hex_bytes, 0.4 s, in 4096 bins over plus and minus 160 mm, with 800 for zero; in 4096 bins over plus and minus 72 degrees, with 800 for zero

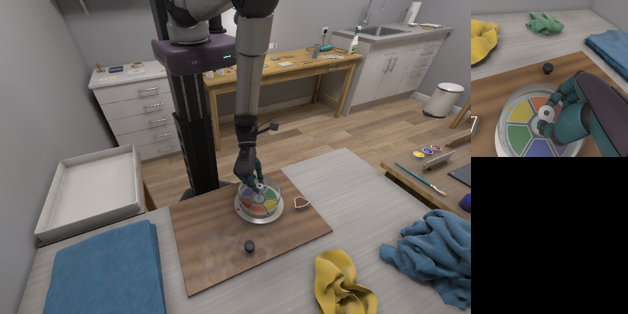R 62 533 481, 37 91 -19, -44 0 -90, 9, tips 16 30 124, 15 63 125, 7 45 63, -10 43 56, -22 42 51. Base. Camera 638, -2 64 77, 100 3 0

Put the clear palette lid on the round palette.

7E180A85F7F68087FBFFF800800800800800800800800800800800800800800800800800800
